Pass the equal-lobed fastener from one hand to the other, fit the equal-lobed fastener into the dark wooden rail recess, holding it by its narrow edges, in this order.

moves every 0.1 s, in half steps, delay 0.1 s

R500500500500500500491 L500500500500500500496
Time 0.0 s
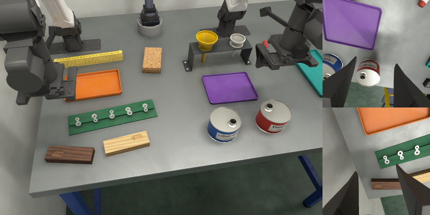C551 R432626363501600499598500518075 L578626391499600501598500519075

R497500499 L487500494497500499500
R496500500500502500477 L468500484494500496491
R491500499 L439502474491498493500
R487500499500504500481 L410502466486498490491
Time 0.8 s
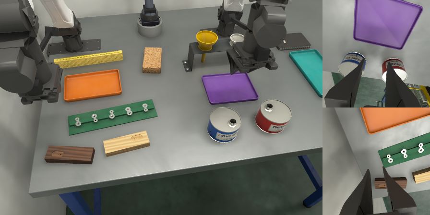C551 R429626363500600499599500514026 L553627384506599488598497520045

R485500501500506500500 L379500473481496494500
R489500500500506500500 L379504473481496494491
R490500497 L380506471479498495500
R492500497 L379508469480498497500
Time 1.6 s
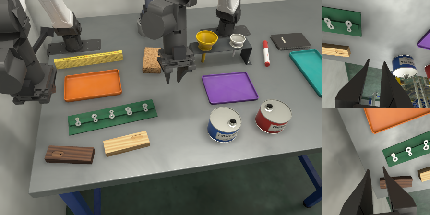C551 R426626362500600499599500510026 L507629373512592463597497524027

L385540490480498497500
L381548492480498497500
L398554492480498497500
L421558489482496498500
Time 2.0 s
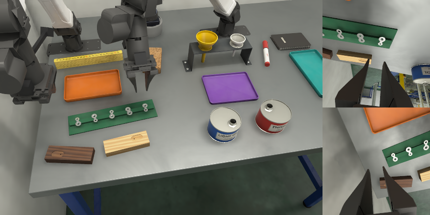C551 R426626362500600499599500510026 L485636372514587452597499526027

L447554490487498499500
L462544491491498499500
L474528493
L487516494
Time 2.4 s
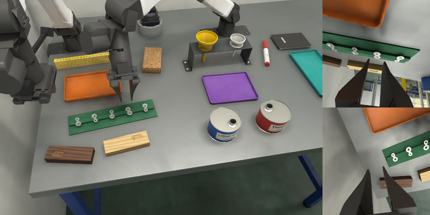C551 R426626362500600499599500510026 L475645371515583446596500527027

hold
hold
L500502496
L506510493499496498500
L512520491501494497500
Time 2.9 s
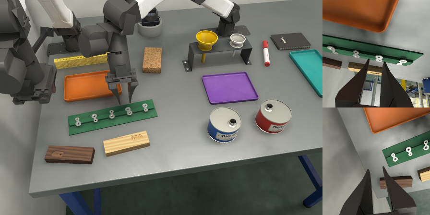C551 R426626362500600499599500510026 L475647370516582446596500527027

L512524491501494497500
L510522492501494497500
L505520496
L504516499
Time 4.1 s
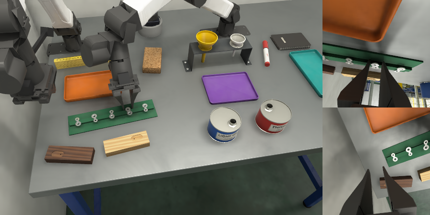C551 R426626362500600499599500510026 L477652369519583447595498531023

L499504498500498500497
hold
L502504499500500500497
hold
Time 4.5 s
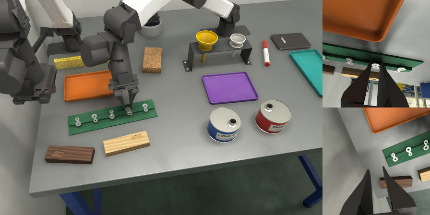C551 R426626362500600499599500510026 L477652369519583448595497531017

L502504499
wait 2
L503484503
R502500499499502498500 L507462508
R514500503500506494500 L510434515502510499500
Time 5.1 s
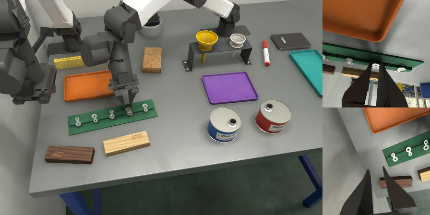C551 R426626362500600499599500510026 L477651369519583447595498531016

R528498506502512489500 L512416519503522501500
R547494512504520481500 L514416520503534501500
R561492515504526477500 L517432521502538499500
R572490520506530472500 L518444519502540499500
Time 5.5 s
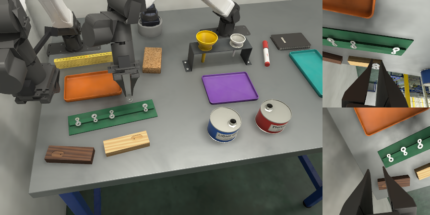C551 R430626363507600500600493503026 L479638372513584446598498519016

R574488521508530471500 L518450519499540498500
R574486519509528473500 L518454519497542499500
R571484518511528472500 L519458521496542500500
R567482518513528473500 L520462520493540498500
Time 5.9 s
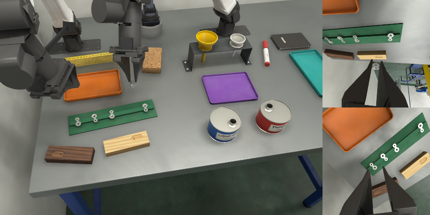C551 R444624367524597502596476484026 L482628376499584445600496493016

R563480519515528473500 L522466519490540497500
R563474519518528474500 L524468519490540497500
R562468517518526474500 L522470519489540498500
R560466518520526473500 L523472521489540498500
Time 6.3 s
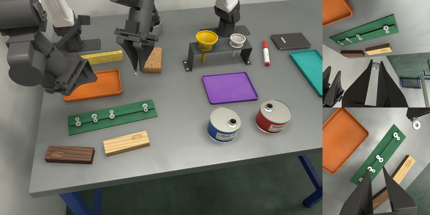C551 R456620371541591506586464464026 L487622379486581443594494468016

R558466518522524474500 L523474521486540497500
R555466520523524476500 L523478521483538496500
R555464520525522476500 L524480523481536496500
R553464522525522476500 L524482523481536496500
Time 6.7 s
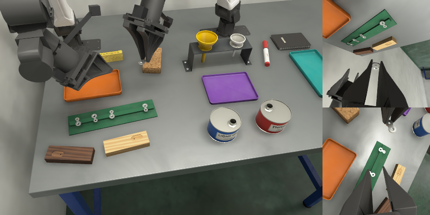C551 R466614374556582510572457445026 L491617384473576442583488446016

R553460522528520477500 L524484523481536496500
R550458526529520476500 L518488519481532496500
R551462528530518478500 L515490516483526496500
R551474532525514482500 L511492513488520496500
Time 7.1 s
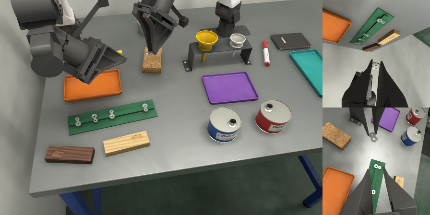C551 R476607379570570515557459429026 L495615388461571441569479430016

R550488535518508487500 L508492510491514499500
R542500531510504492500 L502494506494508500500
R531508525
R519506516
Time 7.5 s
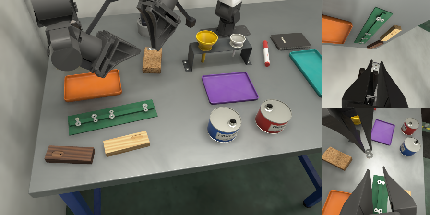C551 R485605384576562519549464420026 L497614390457568440561474426016

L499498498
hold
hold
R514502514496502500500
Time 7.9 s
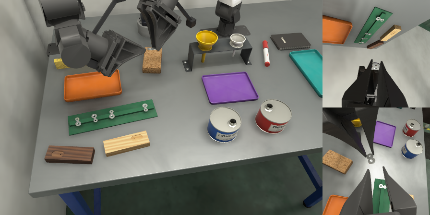C551 R487606386577561519549464420026 L497614390457568440561474426016

R525506527491504499500
R525508527491504499500
R520510520493502498500
R512506510496502500500
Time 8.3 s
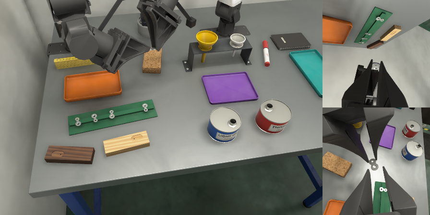C551 R491607390577561516547461421026 L497614390457568440561474426016

hold
R500502500
hold
R500500500498500501497
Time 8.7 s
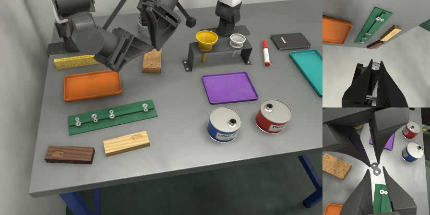C551 R492607392578561514546460421026 L497614390457568440561474426016

R501500497498500501496
R499500498498500501497
hold
R500500500498500501497
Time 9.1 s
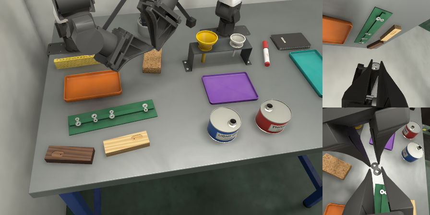C551 R492607392578561515547460421020 L497614390457568440561474426016

hold
R499502498499500503497
hold
hold
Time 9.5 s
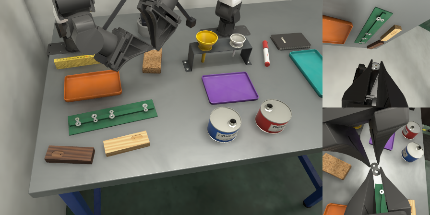C551 R492607392578561514547459421015 L497614390457568441561474425016

hold
L499498498498502501512
hold
hold
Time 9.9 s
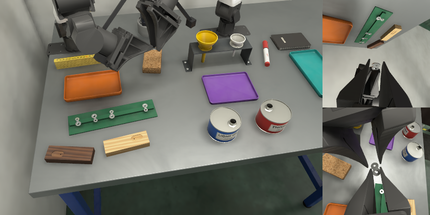C551 R492607392577562514547460421015 L497614390456567440561474425028

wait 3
R485496484499502503500 L504494505
R470494466500504504500 L511492511
R459502438504514509500 L520490520500500500500
R454516417508524514500 L525492527
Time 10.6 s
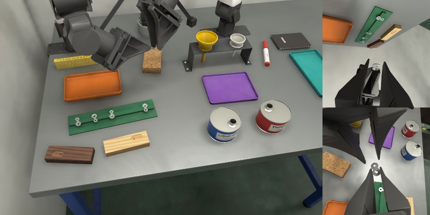C551 R490607389577562513546460421015 L498613391456567440561473425028

R449526410510530520500 L530492529
R442532411510534522500 L532494528
R438536416512536521500 L530494527
R440540420512534521500 L526496522
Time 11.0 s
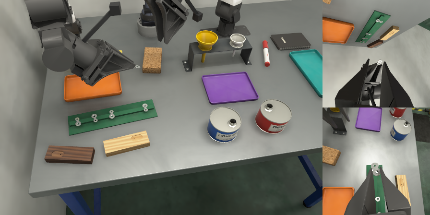C551 R480610373571570503535468412015 L503611395456567440561473426028

R439544423512534521500 L520498518
R435544424512534521500 L514500514
R429542426514536520500 L508502510
R425540428513536518500
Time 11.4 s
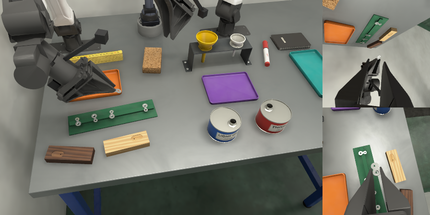C551 R469618358562579494518478404015 L507611398456567440561473426028

R420544430513536518500
R418550431513536518500
R418554435513536518500
R420556443513534518500
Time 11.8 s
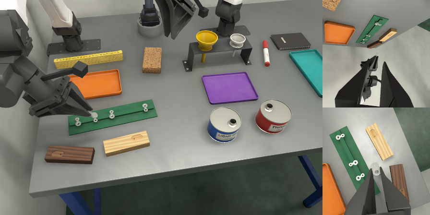C551 R454626344550586487498487401015 L507611399456567440561473426028

R430554452513530517500
R445548461509522512500
R457540471507516508500
R471532479505512507500
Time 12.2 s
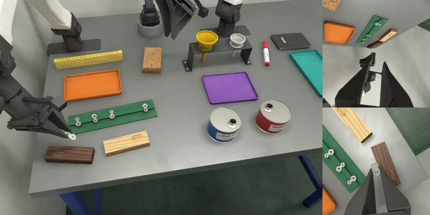C551 R441636335538591486480493402015 L507611399456567440561473426028

R482520487
hold
hold
R497502497
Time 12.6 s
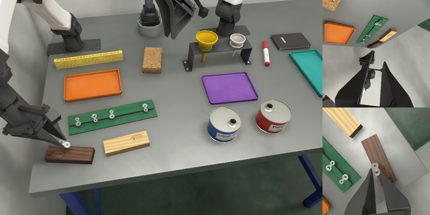C551 R437640333535593486476495403015 L507611399456567440561473426028

R496504495
R487510488500496500500
R478516481501494502500
R474516482501492502500
R480516486500492500500
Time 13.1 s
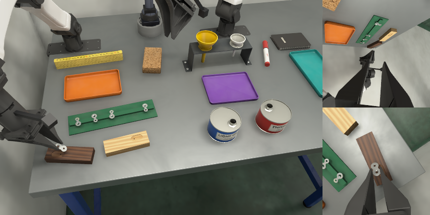C551 R435642330535593487478494403015 L507611399456567440561473426028

R484516491
R490516495
R495512498502498499500
R499510498
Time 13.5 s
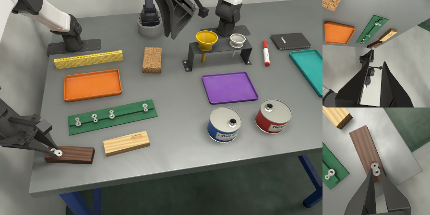C551 R432644329535593487480494402015 L507611399456567440561473426028

R504506499
R504502500
R506502500
R509502501
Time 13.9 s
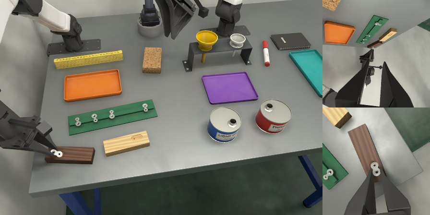C551 R432645329535593488481495402015 L507611399456567440561473426028

hold
hold
hold
R501502497
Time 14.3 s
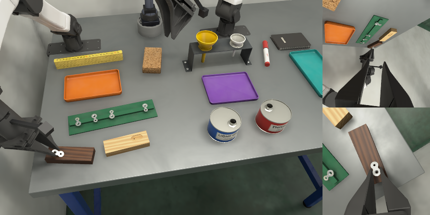C551 R433646329535593489481495402015 L507611399456567440561473426028

R499508498
R499512498498498501500
R499514498
R496514500500498500500
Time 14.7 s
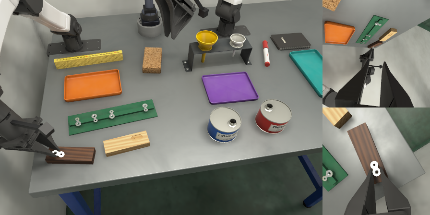C551 R432647329535593488482495402015 L507611399456567440561473426028

R496512500500498500500
R496510500
R497510499
R497510499500498500500
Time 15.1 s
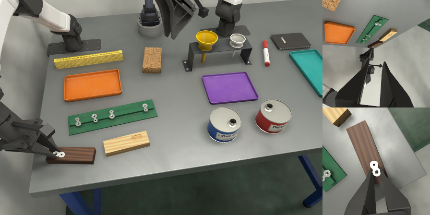C551 R432648329536593489482495402015 L507611399456567440561473426028

hold
hold
R496504500
R496502500
R498500501501498502500
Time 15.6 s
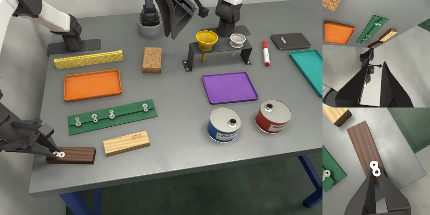C551 R432648329537592489483494402015 L507611399456567440561473426028

R500502500501496502500
R500504500
R500506500
R500508500
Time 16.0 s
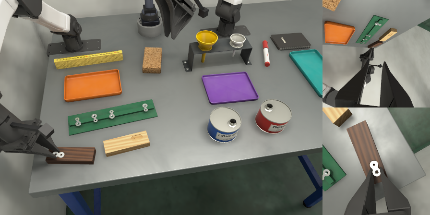C551 R432648329536592489485495401015 L507611399456567440561473426028

R500510500
hold
hold
R498510501501498502506
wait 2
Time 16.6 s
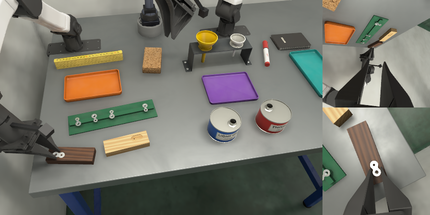C551 R433648329537592489485495401021 L507611399456567440561473426028

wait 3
R498498501
R496486501
R497470508
R496456517499500503512
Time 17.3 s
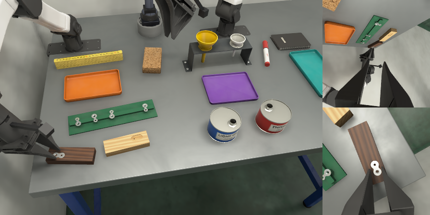C551 R432647329537592490485495401021 L507611399456567440561473426028

R493442537499500503500
R488438554499500503507
R490446557
R491460548
